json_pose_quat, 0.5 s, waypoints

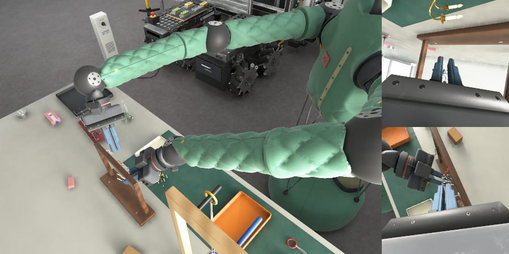R 957 322 186, -19 52 -84, 88 46 9, 5. L 945 358 72, 85 0 -53, -1 100 0, 12. Camera 717 864 788, 1 -70 -71, -99 7 -8
{"right": {"position": [0.957, 0.322, 0.186], "rotation": [0.221, -0.487, -0.825, -0.182], "gripper": 0.005}, "left": {"position": [0.945, 0.358, 0.072], "rotation": [0.484, -0.002, 0.875, 0.002], "gripper": 0.012}}

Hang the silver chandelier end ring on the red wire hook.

{"right": {"position": [0.959, 0.315, 0.198], "gripper": 0.008}}
